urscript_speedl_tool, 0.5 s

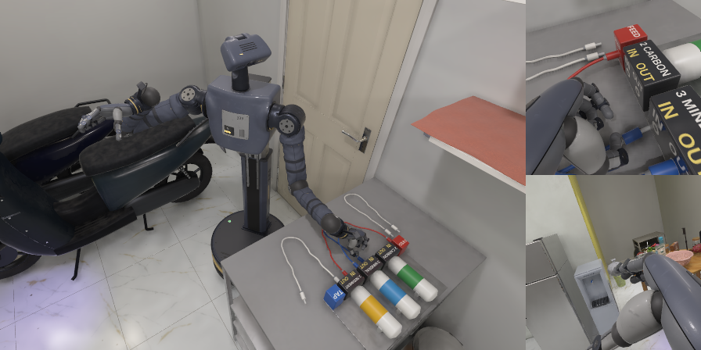R -538 560 821, -16 43 -89, -94 -35 -1, 96, tips 15 -12 123, 21 106 124, 4 106 125, -13 107 122, -28 104 102. L 405 1031 668, 28 89 -35, -79 0 -61, 10, tips 18 -29 106, 18 -65 108, 7 -44 74, -10 -40 66, -21 -40 59. Camera 1058, 1 67 74, 100 -1 0

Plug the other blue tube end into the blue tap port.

speedl(in_tool([0.000, 0.000, 0.000, 0.00, 0.00, 0.00]), a=5) # right
rq_move(0) # right
set_thumb([0.000, 0.000, 0.000]) # right
set_index([0.000, 0.000, 0.000]) # right
set_middle([0.000, 0.000, 0.000]) # right
set_ring([0.000, 0.000, 0.000]) # right
set_little([0.000, 0.000, 0.000]) # right
speedl(in_tool([0.012, 0.016, 0.014, -0.16, -0.02, 0.34]), a=5) # left
rq_move(227) # left
set_thumb([0.000, 0.000, 0.000]) # left
set_index([0.000, 0.000, 0.000]) # left
set_middle([0.000, 0.000, 0.000]) # left
set_ring([0.000, 0.000, 0.000]) # left
set_little([0.000, 0.000, 0.000]) # left
